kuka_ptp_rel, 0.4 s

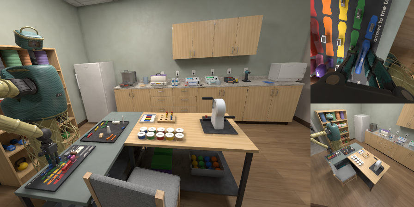R joints 121 65 7 131 58 42 -13, 416 -415 31, 1 -1 -100, -99 10 -1, 24. Torso joints 760. Base. Camera 1313 -1060 712, -16 93 -33, 99 15 -6

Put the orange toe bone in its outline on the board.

PTP_REL {A1 2.20, A2 0.20, A3 -1.32, A4 0.80, A5 0.80, A6 0.41, A7 -0.60}
